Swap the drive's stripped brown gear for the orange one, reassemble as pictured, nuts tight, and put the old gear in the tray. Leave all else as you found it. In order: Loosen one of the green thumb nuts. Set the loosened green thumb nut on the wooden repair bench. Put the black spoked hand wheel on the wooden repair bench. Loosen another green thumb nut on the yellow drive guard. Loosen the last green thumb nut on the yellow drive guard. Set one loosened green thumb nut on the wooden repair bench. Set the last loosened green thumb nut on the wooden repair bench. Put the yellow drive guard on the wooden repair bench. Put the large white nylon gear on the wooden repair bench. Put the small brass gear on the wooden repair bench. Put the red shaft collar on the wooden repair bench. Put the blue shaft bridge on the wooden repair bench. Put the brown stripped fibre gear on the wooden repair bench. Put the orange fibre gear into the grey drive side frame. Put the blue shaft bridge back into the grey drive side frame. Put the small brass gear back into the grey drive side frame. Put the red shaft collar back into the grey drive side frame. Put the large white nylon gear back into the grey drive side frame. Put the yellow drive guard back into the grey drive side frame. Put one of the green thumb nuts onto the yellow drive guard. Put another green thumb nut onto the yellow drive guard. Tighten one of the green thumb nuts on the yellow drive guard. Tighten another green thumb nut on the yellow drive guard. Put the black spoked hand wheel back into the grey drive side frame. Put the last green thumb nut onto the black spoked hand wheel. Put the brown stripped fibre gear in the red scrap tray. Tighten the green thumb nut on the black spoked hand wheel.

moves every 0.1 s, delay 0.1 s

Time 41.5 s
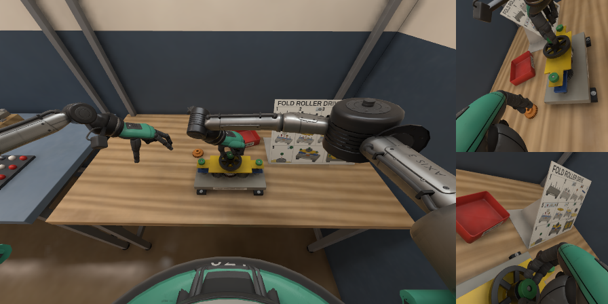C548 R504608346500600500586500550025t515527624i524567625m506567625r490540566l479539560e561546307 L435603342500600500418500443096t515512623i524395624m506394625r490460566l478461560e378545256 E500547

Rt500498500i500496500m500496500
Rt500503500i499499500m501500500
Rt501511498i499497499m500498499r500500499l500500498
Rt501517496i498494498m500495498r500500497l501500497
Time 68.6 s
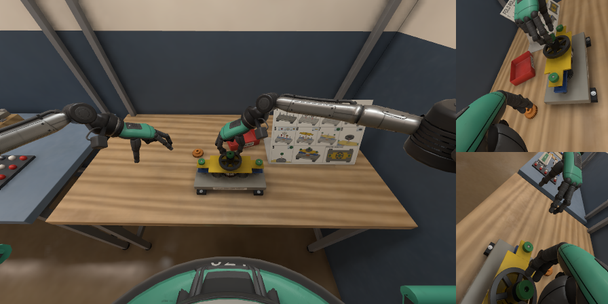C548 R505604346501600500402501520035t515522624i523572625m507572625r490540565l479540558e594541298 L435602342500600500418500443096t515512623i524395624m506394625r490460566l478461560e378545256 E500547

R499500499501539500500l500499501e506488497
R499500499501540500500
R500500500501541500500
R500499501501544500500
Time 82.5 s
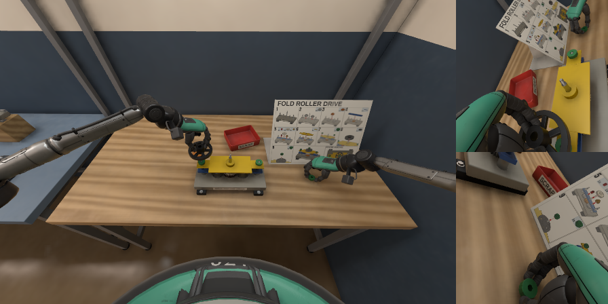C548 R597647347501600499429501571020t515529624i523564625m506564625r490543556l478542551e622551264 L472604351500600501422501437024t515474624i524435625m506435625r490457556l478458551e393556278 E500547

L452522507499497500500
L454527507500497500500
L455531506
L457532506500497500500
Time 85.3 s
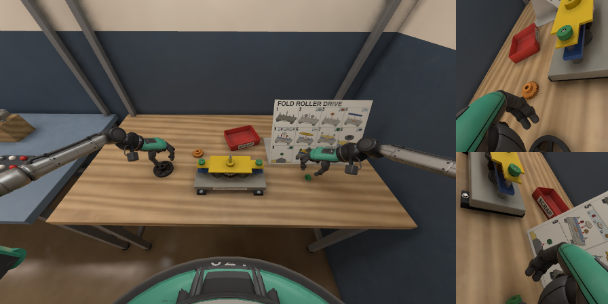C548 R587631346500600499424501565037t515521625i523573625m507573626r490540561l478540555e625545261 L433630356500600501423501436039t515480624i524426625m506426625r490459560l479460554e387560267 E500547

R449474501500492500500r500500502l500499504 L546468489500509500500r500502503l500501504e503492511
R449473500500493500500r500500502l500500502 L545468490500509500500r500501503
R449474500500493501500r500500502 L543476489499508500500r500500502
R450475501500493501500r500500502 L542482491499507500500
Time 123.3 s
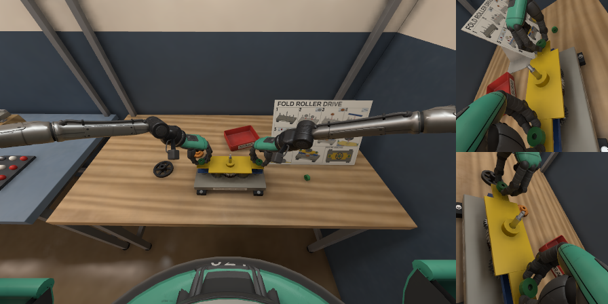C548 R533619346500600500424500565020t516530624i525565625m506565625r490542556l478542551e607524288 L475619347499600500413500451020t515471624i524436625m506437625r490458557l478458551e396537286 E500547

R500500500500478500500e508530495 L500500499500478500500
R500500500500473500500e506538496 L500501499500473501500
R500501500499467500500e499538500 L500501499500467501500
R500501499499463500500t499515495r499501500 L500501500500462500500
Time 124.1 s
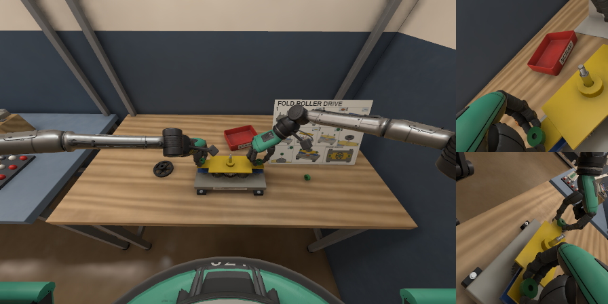C548 R533618346500600501403500476020t514529624i524564625m506564625r490543556l478542550e602544292 L475619347500600500490500401020t515471624i524436625m506436625r490458556l478459551e399541289 E500547

R500500500500444500500 L500500500500445501500
R500499500500445499500e450500522 L500499500500444501500e542517521
R500499500500445499500e451495518 L500499500500444501500
R500499500500446499500 L501499500500446501500
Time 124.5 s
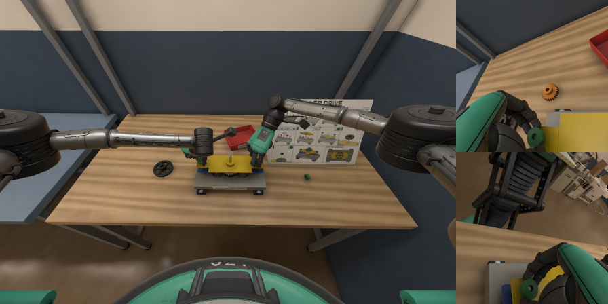C548 R533618346499600501449500414020t514529624i524563625m506564625r489543556l478542550e583546302 L475619347501600501564500423020t515472624i524436625m506437625r490458556l478459551e414547298 E500547

R500499500500463498500 L501499499499463501500
R500499500500484498500 L500499499499483501500
hold
hold
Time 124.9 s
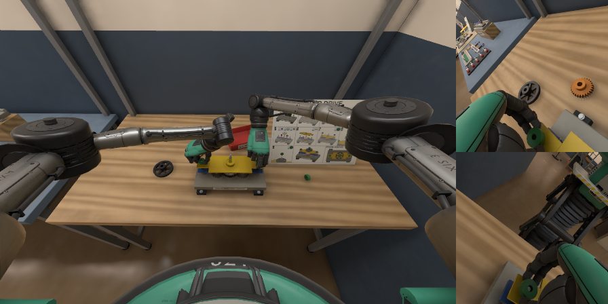C548 R533618346499600500499500400020t514528624i524563625m506564624r489543556l478542550e571545306 L475619347500600501594500466020t514472624i524437625m506437625r490458556l478459551e425553301 E500547

Rt501514496i498494498m500495498 L500500499499501500500t503485496i499506498m500506498r500499500
R501499500500502500500t500506499i499498499m500498499 L500499500499503500500t501494498i499502499m500503499
R501496499500505500500t500499500i500501500m500501500 L500496499499505500500t500501500i500499500m500499500r500501500
R500493499500507500500 L500493499500507500500m500499500r500501500
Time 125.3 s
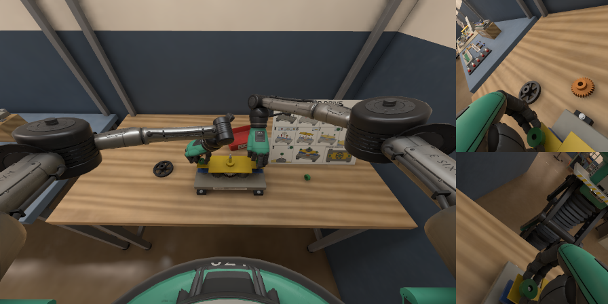C548 R533618346500600500499500400021t514528624i524564625m507564625r489543556l478542550e571545306 L475619347500600500594500465021t514472624i524436625m506437625r490457556l478459551e425553301 E500547

R500491500501512500500t500499500i500502500m500501500e509493499 L500491500500511500500t499502500i500499500m500498500e491490500
R500492500501519500500t500499500i500502500m500502500 L500492499500519500500t499502500i500498500m500498500e487487498
R500495499500534500500t500496500i500505500m500504500 L500495499500534500500t500504500i500495500m500495500e475485493
R501499499500548500500t501496500i500506500m500505500r500500503l500499501 L500499500500548500500t500504500i500494500m500494500r500502503l500501501e464484487
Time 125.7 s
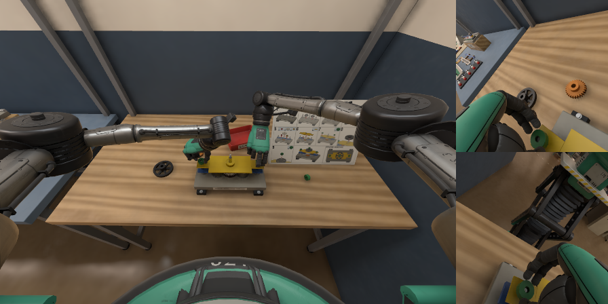C548 R533615346500600501481501402025t514526624i524566625m507566625r489543556l478542550e575543305 L475616347500600500586500449025t514475624i524435625m506434625r490458556l478459551e421549301 E500547

R501501500500555500500m500504500r500498506l501498505 L499500500499555500500t501503500r500501506l501502505
R501500500501557500500m500503500r501496505l501497505e551497476 L500500499499557500500r500501505l501501504e457484477
R500499499501557501500r500498505l501499506 L500499499500557499500m500499500l501501506
R500499499501557501500t500499500r500501503e546490469 L500500499500556499500r500500502
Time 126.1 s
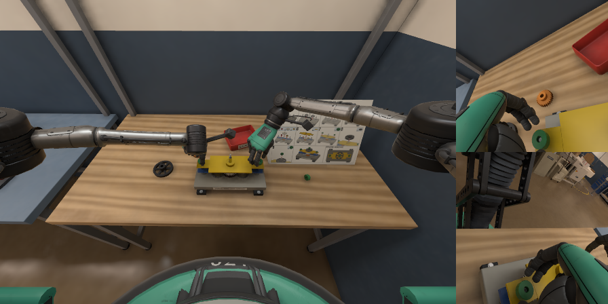C548 R533615346501600500420501440034t515522624i524572625m507571625r490541561l479540554e593543298 L475616347499600500529500404035t514478624i524429625m506429625r490459561l478460554e406542294 E500547

R500500499501554501500r500501503l500500503 L499500499500553499500r500500502l500501504
R500500500501550501500r500500502e527481478 L499500499499550499500r500500502l500500502e485480487
R501500500501543501500 L499500500499543499500r500500502
R501499500501535501500r500499501l500500501e508475492 L499499502500535499500r500500502
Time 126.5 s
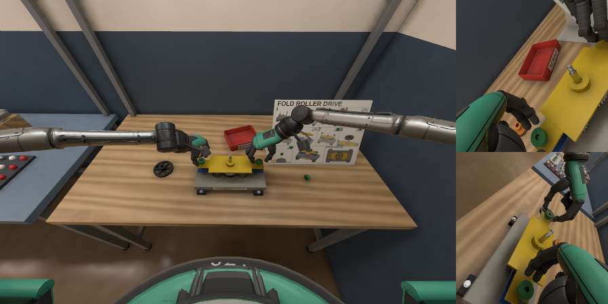C548 R533615346501600500401501514035t515522624i524572625m507572625r490541565l479539558e608538288 L475616346498600499454499411035t515479624i524429625m506428625r490460563l478461559e395536286 E500547

R500500499501529500500 L499500501500530499500r500500502
R500499499501527500500r500500501e499481500 L500498502500528499500
R500501498500527500500e501494497 L500500501499527499500e500514501
R499500500500528501500 L500500500499528499500
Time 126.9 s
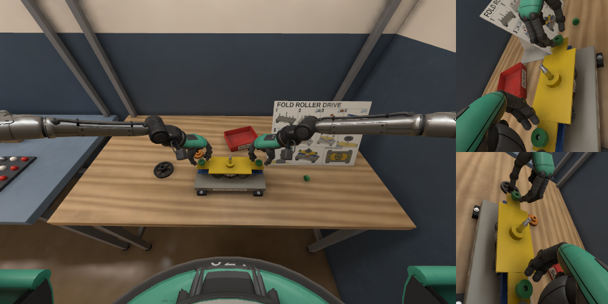C548 R533616346501600501417500556035t515522624i524572625m507572625r490540566l478539559e610529286 L474617347499600500419499442035t515479624i524429625m506428625r490460566l479461559e396532287 E500547

R499498501500529500500 L500499500500529499500
R500499500500529500500 L501499500500529499500
R500499500501535500500 L501500499500535500500
R500500501501546500500e488515512 L500500499500546500500
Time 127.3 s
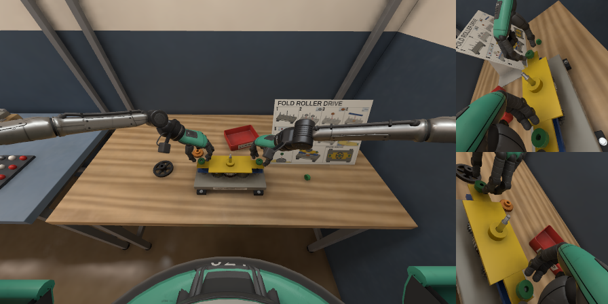C548 R533615346500600500446500584035t515522624i524572625m507572625r490540566l478539559e611531284 L475616347500600500402500478035t515479624i524429625m506428625r490460566l479461559e397539287 E500547

R499500502501554500500 L500500500500554500500
R499499502501557499500e468511528 L501499501499556499500e545508528
R499500500500557499500 L501500501499557500500
R499500500500557499500e458512528 L500499501500557501500
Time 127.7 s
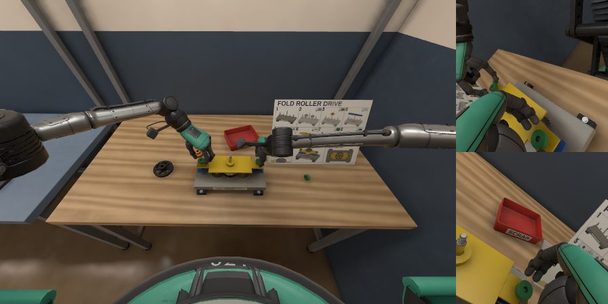C548 R533615346499600500516500599035t515522624i524572625m507572625r490540566l478539559e604537291 L475616346500600500412500548035t515479624i524429625m506428625r490460566l479461559e410545296 E500547

R500500499500557499500 L500500500500557501500
R500499499500557499500e458517520 L500499500500557501500e551496514
R499503498499546499500 L500503500500546501500
R499509498499526499500 L499508501501526502500
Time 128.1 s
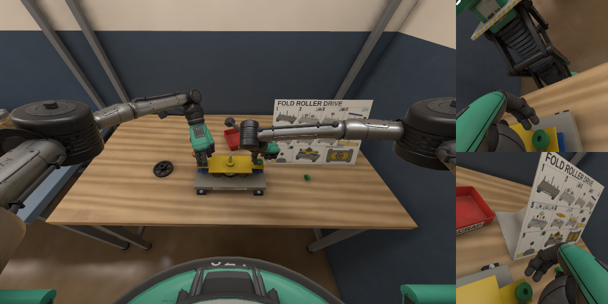C548 R533615347499600502583500556035t515522624i524572625m507572625r490540566l478539559e588543301 L475616346501600500476501597035t515479624i524429625m506428625r490460566l479461559e431545305 E500547

R499511499499510499500 L499511500501510502500
hold
hold
R500500499
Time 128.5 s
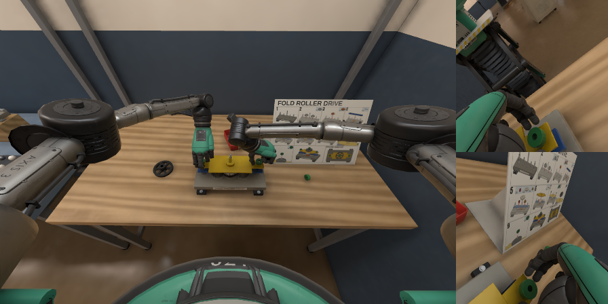C548 R533618346500600501594499534035t515522624i524572625m507572625r490540566l478539559e582547302 L475619346500600500499500600035t515479624i524429625m506428625r490460566l479461559e437546306 E500547

hold
Rt500505500i500495500m500496500 Lt500495500i500504500m500505500
hold
Rm500496500 Lt500495500i500504500m500505500
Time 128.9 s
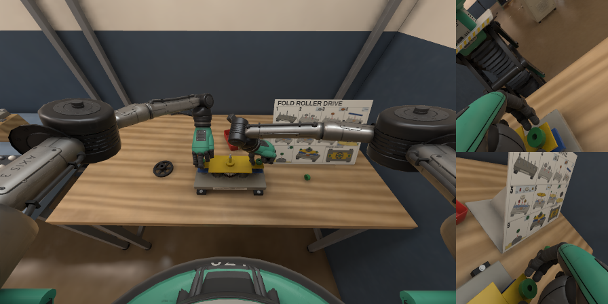C548 R533618346500600500594499534031t515524624i524570625m507570625r490540566l478539559e582547302 L475619347500600500499500600031t515477624i524430625m506430625r490460566l479461559e437546306 E500547

Rt500504500i500495500m500496500 Lt500495500i500504500m500505500
Rt500504500i500495500m500496500 Lt500496500i500504500m500505500
Rt500501500m500496500 Lt500501500i500504500m500505500
Ri499499500m499500500 Lt500501500i500505500m500501500
